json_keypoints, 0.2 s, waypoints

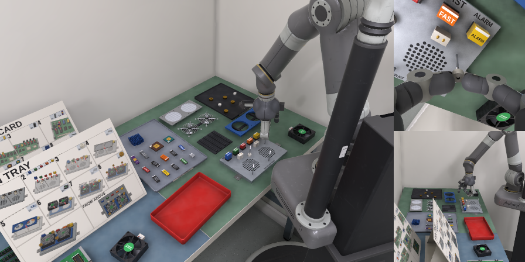R 399 61 71, -1 -12 -99, 85 -52 5, 6, tips 0 -17 158, 30 95 176, 0 13 160, -30 95 176. Base. Camera -482 576 885, 75 -19 -63, -27 -96 -3
{"arm": {"points": [400.3, 75.5, 189.8, 387.8, 68.4, 70.0, 410.2, 54.5, 71.4], "thumb": [0.0, -17.1, 157.8], "index": [30.3, 94.7, 175.7], "middle": [0.0, 12.7, 160.0], "ring": [-30.3, 94.7, 176.0]}, "base": [0.0, 0.0, 0.000]}

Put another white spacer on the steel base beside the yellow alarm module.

{"arm": {"points": [400.1, 75.6, 170.9, 390.2, 66.6, 51.3, 407.2, 56.1, 52.3], "thumb": [0.0, -12.5, 154.9], "index": [30.3, 94.8, 175.7], "middle": [0.0, 5.6, 156.5], "ring": [-30.3, 94.9, 175.6]}}
